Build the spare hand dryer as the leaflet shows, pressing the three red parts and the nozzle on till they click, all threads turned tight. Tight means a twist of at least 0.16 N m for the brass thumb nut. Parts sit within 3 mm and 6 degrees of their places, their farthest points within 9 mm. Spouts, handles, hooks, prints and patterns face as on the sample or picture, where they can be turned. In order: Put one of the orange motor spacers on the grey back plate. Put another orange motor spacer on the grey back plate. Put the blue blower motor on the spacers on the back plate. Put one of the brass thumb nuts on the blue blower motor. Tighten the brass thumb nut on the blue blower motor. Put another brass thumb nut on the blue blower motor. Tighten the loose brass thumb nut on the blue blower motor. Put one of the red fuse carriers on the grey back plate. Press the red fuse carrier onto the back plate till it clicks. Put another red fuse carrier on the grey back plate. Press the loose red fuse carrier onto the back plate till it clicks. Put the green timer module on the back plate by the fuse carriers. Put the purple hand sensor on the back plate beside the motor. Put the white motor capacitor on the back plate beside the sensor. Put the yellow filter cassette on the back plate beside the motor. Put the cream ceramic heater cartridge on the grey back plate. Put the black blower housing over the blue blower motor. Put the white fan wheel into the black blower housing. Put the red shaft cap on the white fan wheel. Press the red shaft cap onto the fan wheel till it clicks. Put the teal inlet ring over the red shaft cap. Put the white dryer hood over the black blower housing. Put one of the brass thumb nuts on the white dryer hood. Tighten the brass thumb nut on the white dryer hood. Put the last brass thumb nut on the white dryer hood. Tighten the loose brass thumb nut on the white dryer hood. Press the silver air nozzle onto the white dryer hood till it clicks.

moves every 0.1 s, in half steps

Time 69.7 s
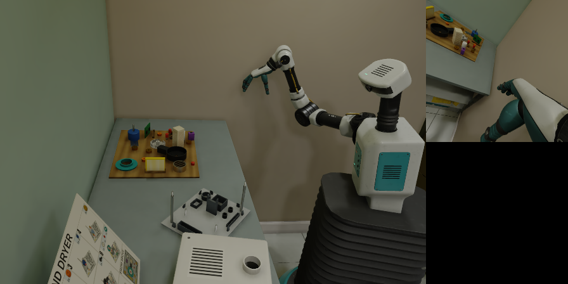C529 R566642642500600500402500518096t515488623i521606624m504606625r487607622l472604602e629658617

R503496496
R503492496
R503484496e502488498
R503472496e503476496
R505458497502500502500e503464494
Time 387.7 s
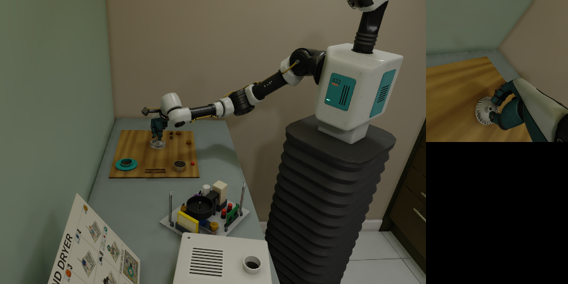C529 R451679575500600500451500587018t515530624i524563625m506564625r490540566l479539560e541634580

hold
hold
hold
R502508500
R502518500
R502526498
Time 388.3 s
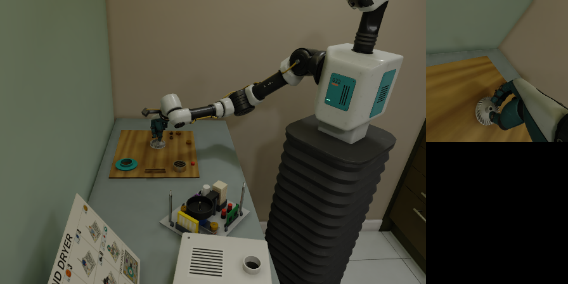C529 R451681576500600500451500587018t515530624i524563625m506564625r490540566l479539560e542634579

R502524498
R502520498
R502516498
R502508498
hold
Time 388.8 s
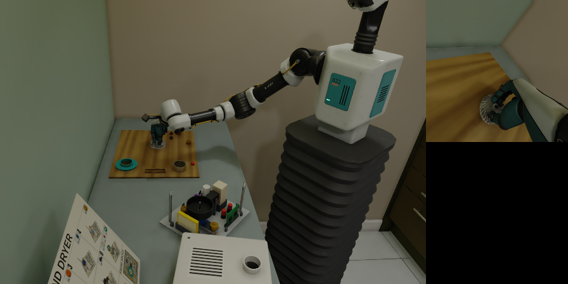C529 R451686575500600500450500587017t515531624i524563625m506563625r490540566l479539560e542637576

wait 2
Rt500501500m500499500
Rt500505500i500496500m500496500
hold
Rt500505500i500496500m500495500
Rt500505500i500496500m500495500
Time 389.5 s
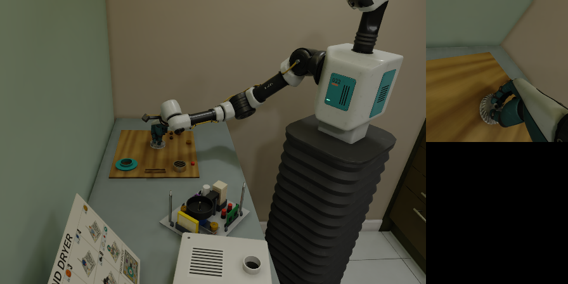C529 R451686575500600500451500587009t515535625i524559625m506559625r490540566l479539560e542637577

R502496500t500499500i500496500m500499500
Rt500499500m500501500
Rt500507498i499499499m500497498
Rt501513496i499498499m500495498r500500497l500500498
Rt501510497i499499499l501500497
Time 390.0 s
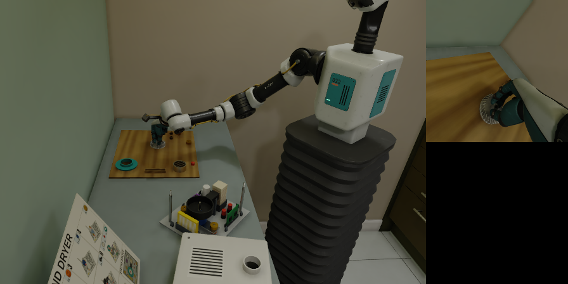C529 R451686576500600500451500587006t515536624i524558625m507558625r490540564l479539558e542637577

Rt501509497i499496498r500500497
Rr500500497l501501497
Rr500500497
Ri499496499l500500498
Rm499495498r500500497l500500498
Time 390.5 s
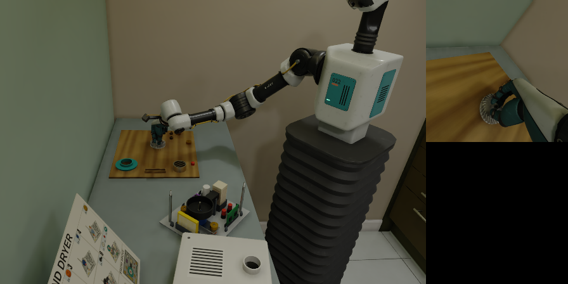C529 R451686576500600500451500587006t515537624i524558625m507558625r490540560l479540555e542637577

hold
Rr500501497l500501498
hold
R502492498
R505472494r499501499l500501499
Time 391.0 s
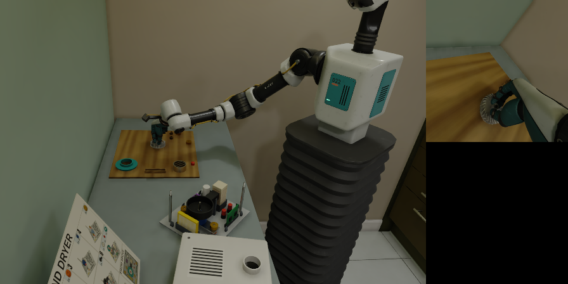C529 R451686575500600500451500587006t515537624i524558625m506558625r490541557l479541552e542636577

R507450487500496500500
R518442461500484500500
R528448434498472500500r500501499l500501499
R538462409500458500500
R544472396500450500500t501510497i499495498r500501499
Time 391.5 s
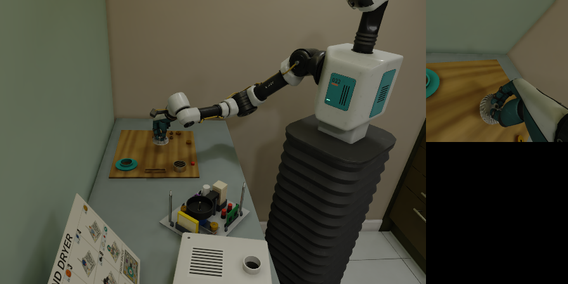C529 R457675561500600500433500574006t515537624i524558625m506558625r490542556l478542551e545636581

R546482394500444500500t501511496m500494497
R541484399500442500500t501512496i499494498m500493497
R539484405500440500500
R538484409500440500500t501510497i499495499m500494498
R536486413500440500500t500509498i499496499m500495498
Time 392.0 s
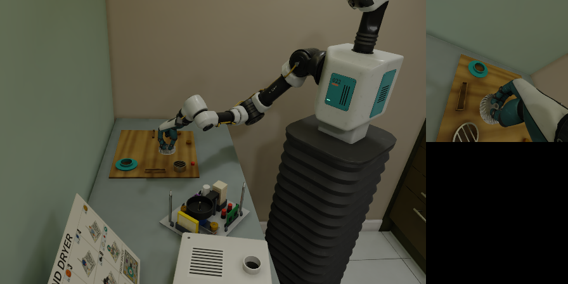C529 R467671538499600501405499532006t515537624i524558625m506557625r490543556l478542551e552643578

R534486415500440500500t501510497i499495498
R534486417498440500500
R533486421498440500500t501511496m500494497
R533488421500440500500t501512496i499494498
R533486419500440500500
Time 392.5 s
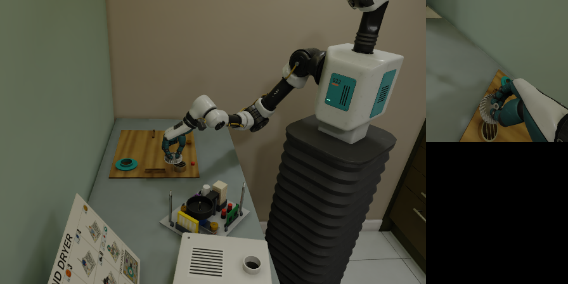C529 R475669518499600501402499481006t515537624i524558625m506557625r490543556l478542551e557648572

R533486421500442500500
R533486421500442502500
R533486421498440502500
R533486419498440500500
R534486417500440500500
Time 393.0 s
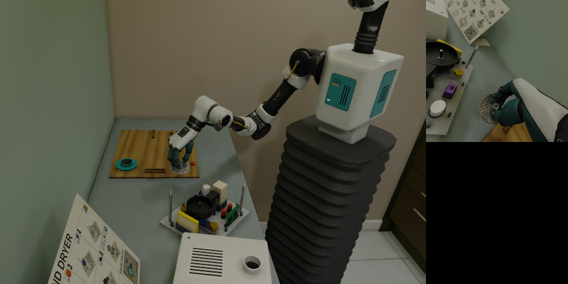C529 R483666498498600500423498436005t515537624i524557625m506557625r490543556l478542551e558652561

R536486415500440500500
R538486413500440500500
R538484409500440500500
R541484403500440500500
R541484401498444500500
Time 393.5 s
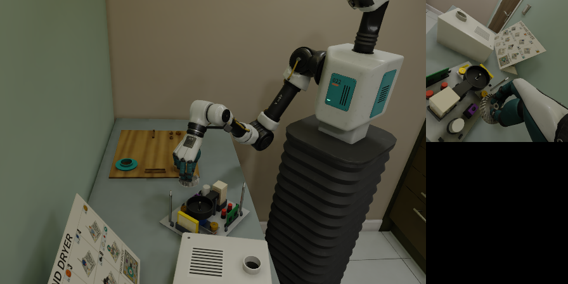C529 R492663475499600499465499406005t515537624i524557625m506557625r490543556l478542551e557652540

R541484405498450500500
R538486413500456502500
R533488425500466502500
R528492438500476500500
R520500456500484500500
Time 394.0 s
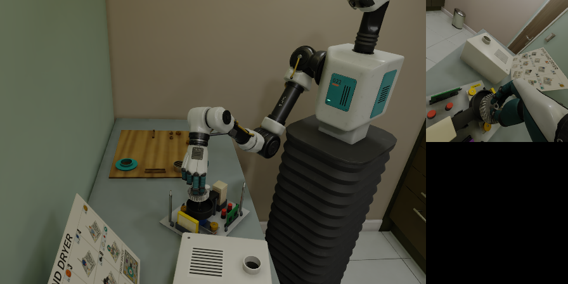C529 R500661456499600498496498400005t515537624i524557625m506557625r490543556l478542551e559648518

R515508471500490500500
R509506485
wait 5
R504498500
hold
hold
